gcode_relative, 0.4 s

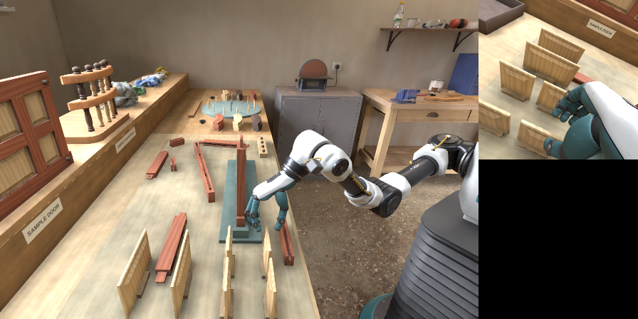R 741 -265 150, 15 24 -96, 84 -54 -1, 32, tips 15 23 124, 21 71 125, 4 71 125, -13 71 122, -27 73 109. Base. Camera 1090 145 598, -48 -76 -44, -84 54 1

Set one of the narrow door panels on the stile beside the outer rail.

G91 G1 X0.6 Y3.0 Z-9.1 A-0.3 B-0.1 C-0.1 S32.8
